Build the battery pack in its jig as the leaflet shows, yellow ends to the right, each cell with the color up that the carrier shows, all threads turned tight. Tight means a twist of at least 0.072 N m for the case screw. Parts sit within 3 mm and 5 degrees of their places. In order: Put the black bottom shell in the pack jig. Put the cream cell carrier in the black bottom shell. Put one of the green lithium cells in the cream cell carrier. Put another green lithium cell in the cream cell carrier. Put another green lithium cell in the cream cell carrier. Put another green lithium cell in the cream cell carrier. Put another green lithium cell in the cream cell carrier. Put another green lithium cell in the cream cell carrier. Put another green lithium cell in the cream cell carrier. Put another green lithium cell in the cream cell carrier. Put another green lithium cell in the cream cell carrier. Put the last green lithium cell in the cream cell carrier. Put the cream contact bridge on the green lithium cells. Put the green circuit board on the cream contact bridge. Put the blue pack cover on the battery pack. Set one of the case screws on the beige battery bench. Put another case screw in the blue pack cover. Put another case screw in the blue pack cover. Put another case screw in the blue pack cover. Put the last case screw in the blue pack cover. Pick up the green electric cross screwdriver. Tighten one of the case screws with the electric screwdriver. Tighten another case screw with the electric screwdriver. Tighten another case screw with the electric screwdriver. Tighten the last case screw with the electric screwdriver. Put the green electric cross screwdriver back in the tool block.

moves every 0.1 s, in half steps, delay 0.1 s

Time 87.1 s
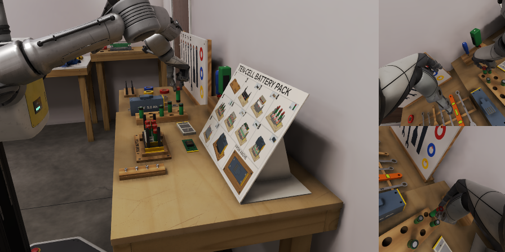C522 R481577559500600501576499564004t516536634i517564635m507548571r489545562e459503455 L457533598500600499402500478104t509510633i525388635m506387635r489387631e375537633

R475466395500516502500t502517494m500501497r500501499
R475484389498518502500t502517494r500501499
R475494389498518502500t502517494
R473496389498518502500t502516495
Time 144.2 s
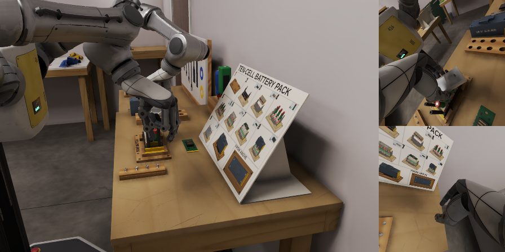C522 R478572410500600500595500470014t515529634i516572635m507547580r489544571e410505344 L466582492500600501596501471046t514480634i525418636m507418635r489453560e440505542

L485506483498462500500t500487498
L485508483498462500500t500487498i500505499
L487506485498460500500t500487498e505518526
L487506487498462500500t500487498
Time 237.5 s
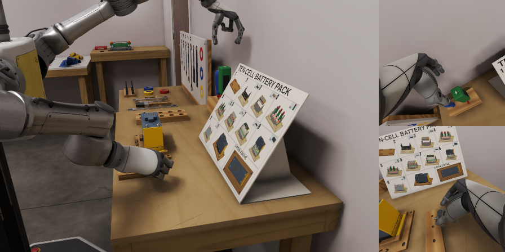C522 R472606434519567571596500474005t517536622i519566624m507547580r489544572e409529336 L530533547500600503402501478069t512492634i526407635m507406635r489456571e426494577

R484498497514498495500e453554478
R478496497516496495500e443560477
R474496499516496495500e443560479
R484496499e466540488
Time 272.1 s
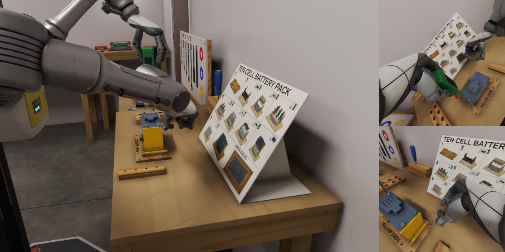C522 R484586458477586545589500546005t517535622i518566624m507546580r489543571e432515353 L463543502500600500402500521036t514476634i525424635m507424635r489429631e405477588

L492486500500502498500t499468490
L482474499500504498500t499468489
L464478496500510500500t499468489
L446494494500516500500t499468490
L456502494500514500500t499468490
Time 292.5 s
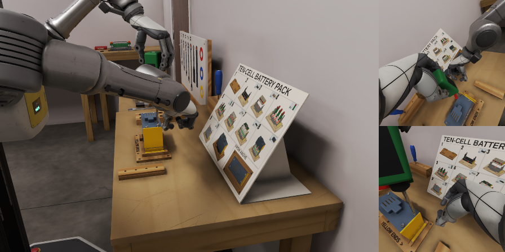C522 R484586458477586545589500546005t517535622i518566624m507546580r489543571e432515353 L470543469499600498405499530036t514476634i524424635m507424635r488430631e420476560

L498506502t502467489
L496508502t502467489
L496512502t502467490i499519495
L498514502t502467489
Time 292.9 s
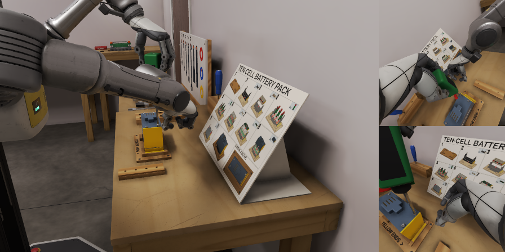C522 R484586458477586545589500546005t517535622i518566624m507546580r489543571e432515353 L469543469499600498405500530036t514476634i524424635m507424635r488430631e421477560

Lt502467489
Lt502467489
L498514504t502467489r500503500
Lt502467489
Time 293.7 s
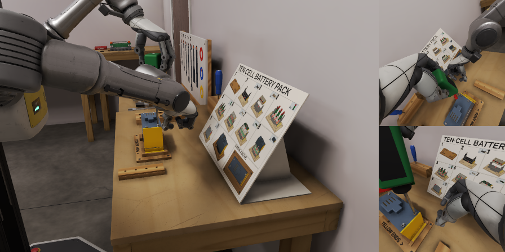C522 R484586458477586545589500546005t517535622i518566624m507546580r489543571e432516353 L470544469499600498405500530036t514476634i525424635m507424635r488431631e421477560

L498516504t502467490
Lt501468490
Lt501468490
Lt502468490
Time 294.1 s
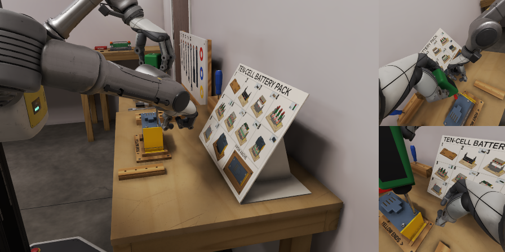C522 R484586458477586545589500546005t517535622i518566624m507546580r489543571e432515353 L470544469499600498405500530036t514476634i525424635m507424635r489430632e421477560

Lt502468490
Lt502468490
Lt502468490r500502499
Lt502468490
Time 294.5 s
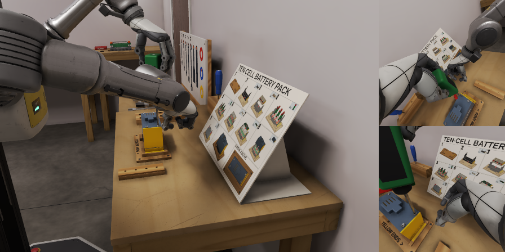C522 R484586458477586545589500546005t517535622i518566624m507546580r489543571e432516353 L470544469499600498405500530036t514476634i525424635m507424635r489430632e421477560

Lt502468490
Lt502468490r501504499
Lt502468490
Lt502468490
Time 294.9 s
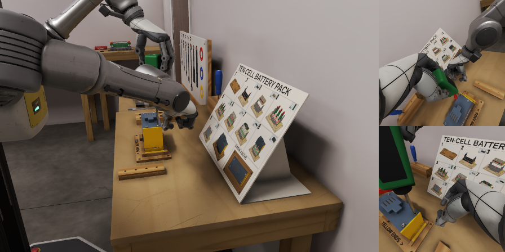C522 R484586458477586545589500546005t517535622i518566624m507546580r489543571e432515353 L470544469499600498405500530036t514476634i525424635m507424635r489430631e421477560

Lt502467489r500503499
Lt502467489
Lt502467489
Lt502468489
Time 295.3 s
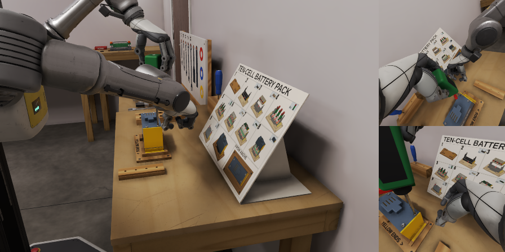C522 R484586458477586545589500546005t517535622i518566624m507546580r489543571e432515353 L470544469499600498405500530036t514476634i525424635m507423635r488431631e421477560

Lt502468490
Lt502468490i498520495
Lt502468490
Lt502468489
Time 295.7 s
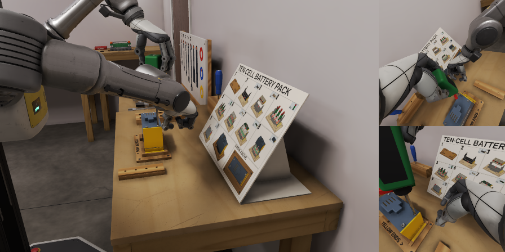C522 R484586458477586545589500546005t517535622i518566624m507546580r489543571e432515353 L470545469499600498404500530036t514476634i525424636m507424635r488431631e421477560

Lt502468489i498520494
Lt502468490
Lt502468490
Lt502467489m500510497
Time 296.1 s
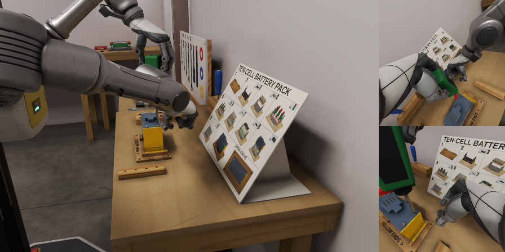C522 R484586458477586545589500546005t517535622i518566624m507546580r489543571e432515353 L470545469499600498404500529036t514476634i524423636m507424634r488431631e421477560

Lt501467489r501502500
Lt501467489
L496504502t501468490r501501500
L496496502t501468490r501500500
L496494502t501468489
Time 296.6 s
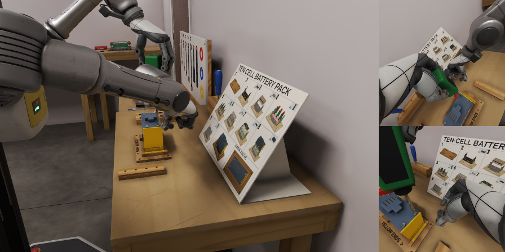C522 R484586458477586545589500546005t517535622i518566624m507546580r489543571e432515353 L470544469499600498404500528036t514476634i524423636m507424635r488431631e421477560

Lt501467489
L496494502500496500500t501468489r501501499
L496494502500486500500t501468489
L496490502500486500500t501468490r501503499
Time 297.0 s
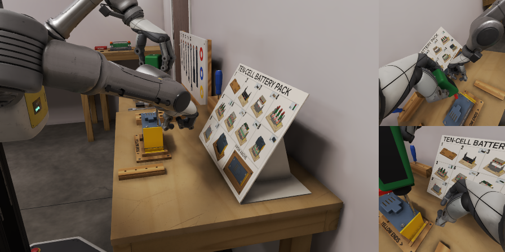C522 R484586458477586544589500546005t517535622i518566624m507546580r489543571e432515353 L470544469499600498403499525036t514476634i525424636m507424635r488430631e420476558

L498486502t501468490
L498488502t501468490r500504499
Lt501467489
Lt501467489
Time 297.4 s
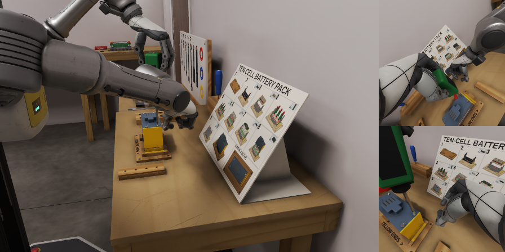C522 R484586458477586545589500546005t517535622i518566624m507546580r489543571e432515353 L470543469499600498402499520036t514476634i525424636m507423635r489430631e420475558

L496496502t501467489
Lt501468489
Lt501468489r501503499
Lt501467489
L496496502t501467489
Lt501468490
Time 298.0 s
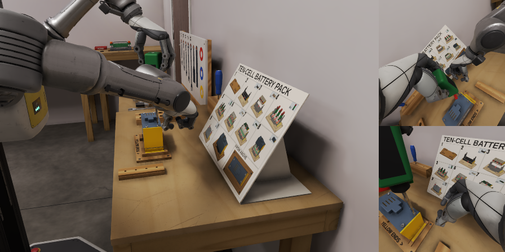C522 R484586458477586545589500546005t517535622i518566624m507546580r489543571e432515353 L469543469499600498402499520036t514476634i525424636m507423635r489430631e420475558

Lt501468490
Lt501468489
Lt501467489
L498492502t501467489
L500478506500498500500t501468490
L507470516t501468490
L526476541500494498500t501468489e495500524
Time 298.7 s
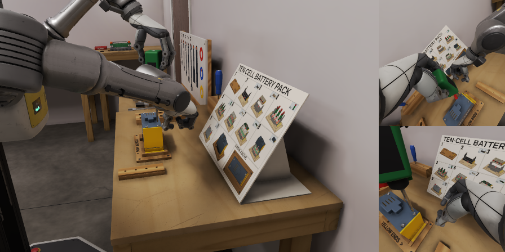C522 R484586458477586545589500546005t517535622i518566624m507546580r489543571e432515353 L470539470499600498402499520036t514476634i525424636m507423635r489430631e419474559

L543488564500490500500t502467489e498510536
L556498581500488500500t502467489e502520544
L562504589500488500500t502468490e504526546
L562504591500488500500t502468490e502526546
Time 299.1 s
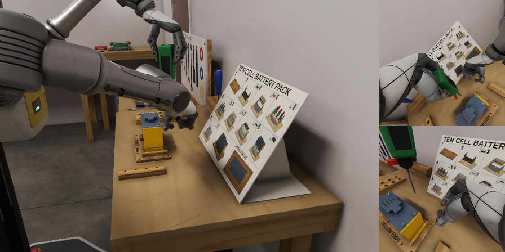C522 R484586458477586544589500546005t517535622i518566624m507546580r489543571e432515353 L482539485499600498401499512036t514476634i525424636m507423635r489430631e418477568

L562502589500486500500t502468490
L562502589500486498500t502467489
L562504589500486498500t502467489
L564504591500488498500t502468490
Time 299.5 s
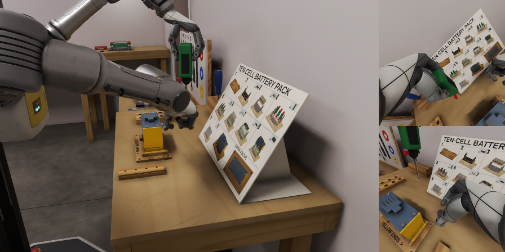C522 R484586458477586545589500546005t517535622i518566624m507546580r489543571e432515353 L496540504499600498400499502036t514476634i525424636m507423635r489430631e419482576

L564502591500488500500t502468490
L562504589500486500500t502468490
L562502589500486498500t502467489
L562502589500488498500t502467489e512526511
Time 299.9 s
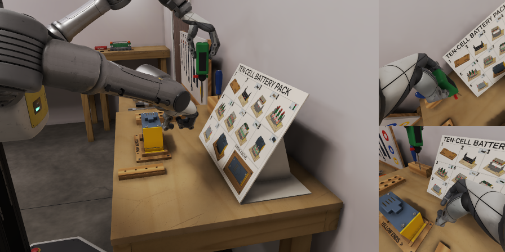C522 R484586458477586545589500546005t517535622i518566624m507546580r489543571e432515353 L510542522499600497400499493036t514476634i525424636m507423635r489430631e420489582

L562502589500488498500t502468490
L562504589502486498500t502468490
L560506585502486498500t502468490
L553510574500488498500t502467490
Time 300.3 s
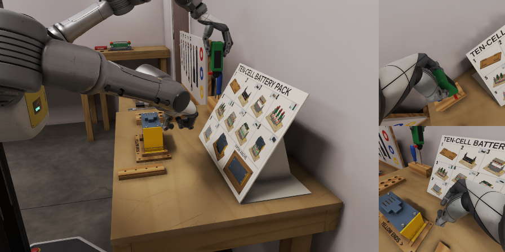C522 R484586458477586545589500546005t517535622i518566624m507546580r489543571e432515353 L522543538499600498401499485036t514476634i525424636m507423635r489430631e422493583

L539516558500492498500t502467490
L521526533500496498500t502467489
L503528512t502467489
L496516500t502467489
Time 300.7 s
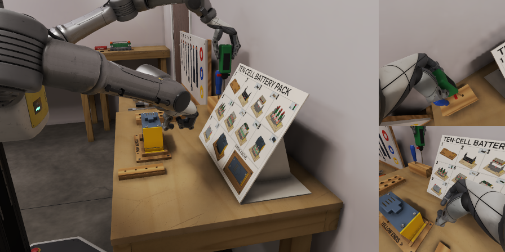C522 R484586458477586544589500546005t517535622i518566624m507546580r489543571e432515353 L529549549500600497402499480036t514476634i525424636m507423635r489430631e425499584

L496502500t502467489
Lt502467489
Lt502467489
L496500500t502467489
L496506502500496498500t502467489
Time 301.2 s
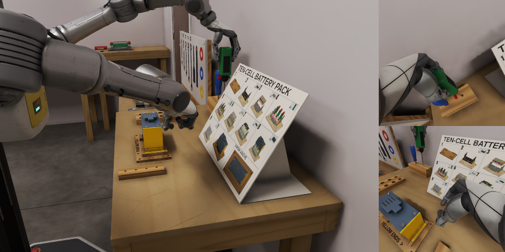C522 R484586458477586545589500546005t517535622i518566624m507546580r489543571e432515353 L529550549500600498402499480036t514476634i525424636m507423635r489430631e426500584

L496514502498494498500t502467489
L496518502498496498500t502467489
L496520502t503467489
Lt503467489
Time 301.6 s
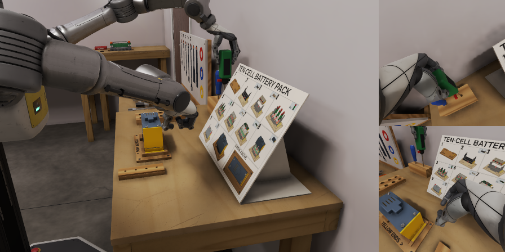C522 R484586458477586545589500546005t517535622i518566624m507546580r489543571e432515353 L529554549501600497403500477036t514476634i525424636m507423635r489430631e426501585

L496500502t503467489
Lt503467489
Lt503467489i497520494
L496502500t503467489
L496522500t503467489
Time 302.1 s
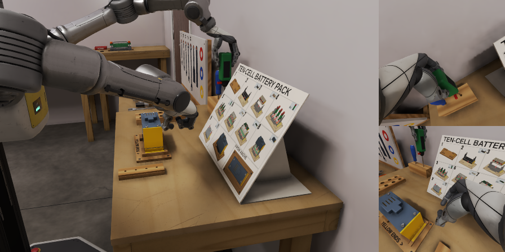C522 R484586458477586545589500546005t517535622i518566624m507546580r489543571e432515353 L529555549501600497403500477036t514476634i525424635m507423635r489430631e426501585

L496542502t503467489
L498552502t503467489
L498548502t503467489
L496536502t503467489
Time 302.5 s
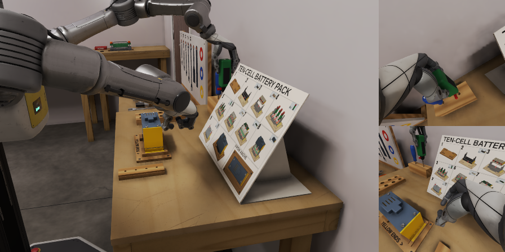C522 R484586458477586545589500546005t517535622i518566624m507546580r489543571e432515353 L530564548501600497403500477036t514476634i525424635m507423635r489430631e427505586

L494522502t503467489
L496506502t503467489
Lt503467489
Lt503467489
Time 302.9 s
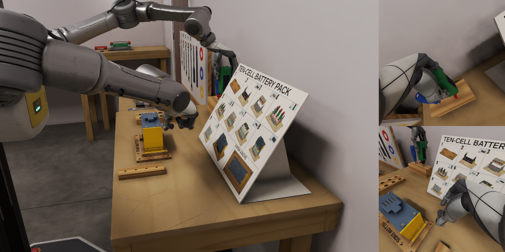C522 R484586458477586545589500546005t517535622i518566624m507546580r489543571e432515353 L529568549501600497403500477036t514476634i525424635m507423635r489430631e427506586

Lt503467489
L496500502t502478495i499513497m500507499r500502499
Lt500495499i500503499m500502499r500501500
Lt500501500i500499500m500499500r500499500
hold
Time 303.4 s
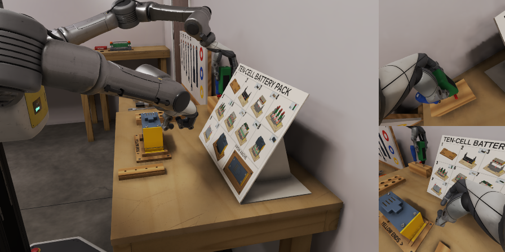C522 R484586458477586545589500546005t517535622i518566624m507546580r489543571e432515353 L529569549501600497403500477039t514478634i525423635m507423635r488430631e427506586

Lt500500499i499499500m500499500r500498500
Li500499500m500499500
Lt500503500i500496500m500496500r500495500
Lt499507500i500492500m500492500r500489500
Lt498509501i500491500m499489500r501482500
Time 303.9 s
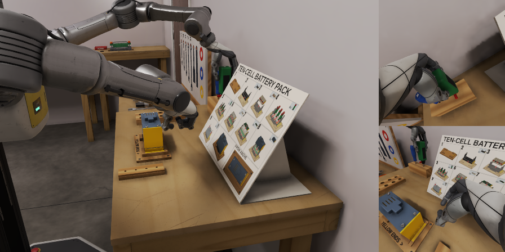C522 R484586458477586545589500546005t517535622i518566624m507546580r489543571e432516353 L529569549501600497403500477044t514479633i525420636m507420635r488426631e427507586

Lt499506500m499493500r500487500
Lm499498500
hold
R500492498 L498490502t500499500
